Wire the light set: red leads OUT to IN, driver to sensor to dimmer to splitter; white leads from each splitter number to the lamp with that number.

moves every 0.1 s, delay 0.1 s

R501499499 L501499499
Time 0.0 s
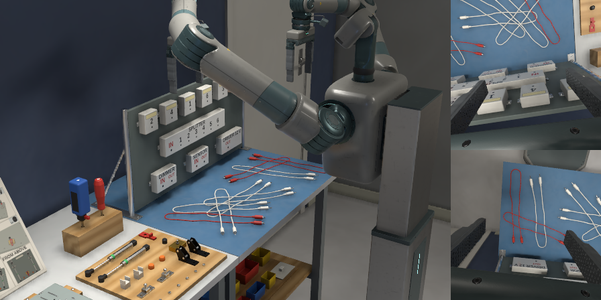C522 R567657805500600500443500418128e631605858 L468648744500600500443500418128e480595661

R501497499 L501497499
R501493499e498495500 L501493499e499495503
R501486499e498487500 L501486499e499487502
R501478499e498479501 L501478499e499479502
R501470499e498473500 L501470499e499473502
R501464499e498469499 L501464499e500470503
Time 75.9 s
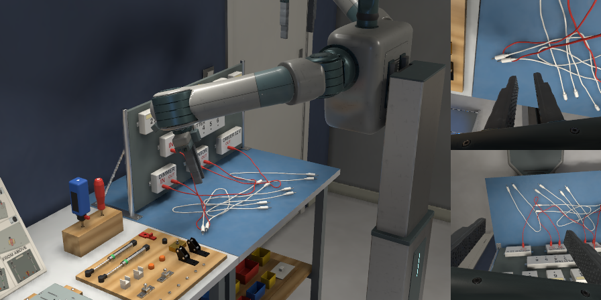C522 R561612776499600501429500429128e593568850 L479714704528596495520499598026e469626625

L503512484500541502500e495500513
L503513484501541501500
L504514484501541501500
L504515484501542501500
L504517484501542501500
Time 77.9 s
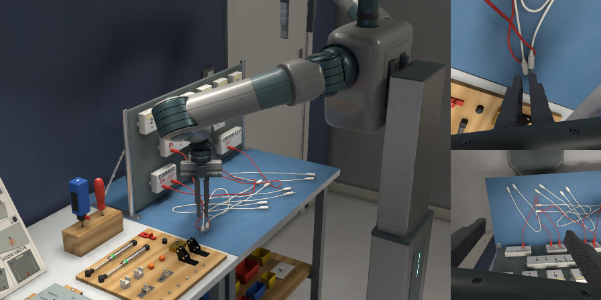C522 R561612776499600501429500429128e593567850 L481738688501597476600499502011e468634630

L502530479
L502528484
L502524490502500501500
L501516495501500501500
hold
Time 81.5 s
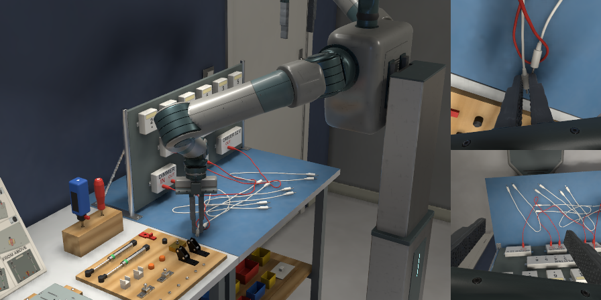C522 R561612776499600501429500429128e593568850 L477749684501598479600499502011e470637627

L502497501500499500500
L503483504500494500500
L504467508500486501500
L505458514500476501500
L507456518500468500500
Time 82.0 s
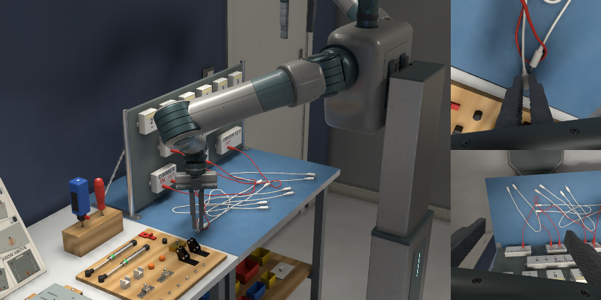C522 R561612776499600501429500429128e593568850 L477744685502598479599500510011e470636626

L508461521500463500500
L509465522500460499500
L509470523500459500500
L508473523500459500500e496491507
L509475523500459500500e497493506
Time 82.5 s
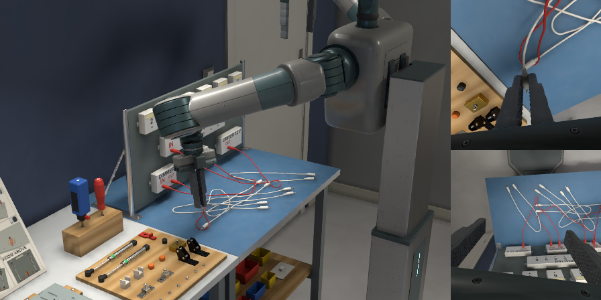C522 R561612776499600501429500429128e593568850 L480730693512598483582500557011e469632626

L509477523500459500500e497492505
L509478524500459500500e498495503
L509480524500459500500
L509480523500459499500
L509481523500459499500
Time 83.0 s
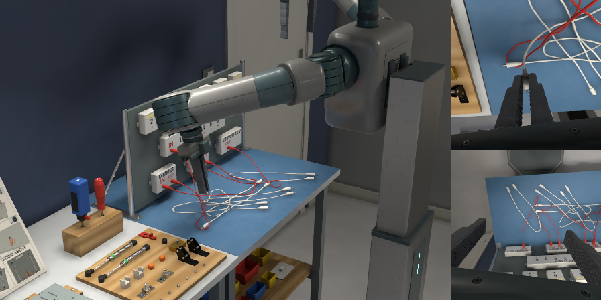C522 R561612776499600501429500429128e593567850 L483722702519598492541500591011e468629627

L508482523500459500500
L508483523500458500500
L508483523500458500500
L509483523500458500500e499497501
L509484523500459500500e498496503
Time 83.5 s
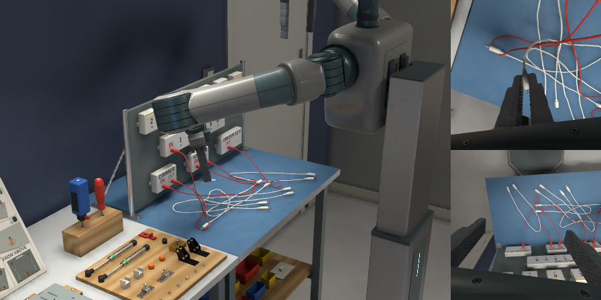C522 R561612776499600501429500429128e593567850 L485715711521598503486500599011e468628627

L509484523500459500500e498497504
L509485523500459500500e497496506
L508484524500459500500
L508485524501459500500
L508485524501459500500
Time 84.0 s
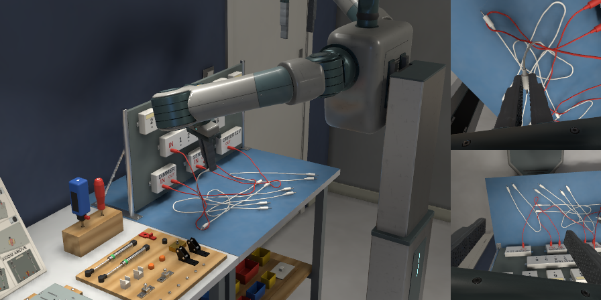C522 R561612776499600501429500429128e593567850 L488709720516598513437500577011e468627628

L508485524501459500500
L508486524500458499500
L508485524500458499500
L507486524500458499500
L507486524500459500500
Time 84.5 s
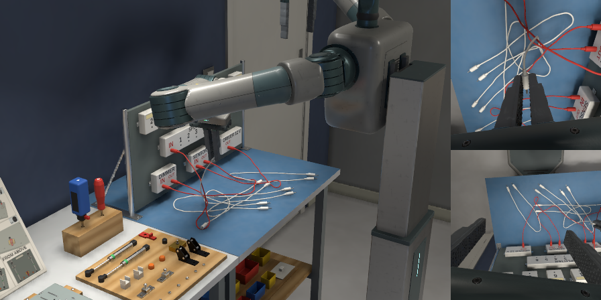C522 R561612776499600501429500429128e593567850 L490704729507598520405500533011e466627633

L506486525500459500500e491499534
L506486525500459500500
L505486526500458500500
L505487526500458500500
L504488526500458500500
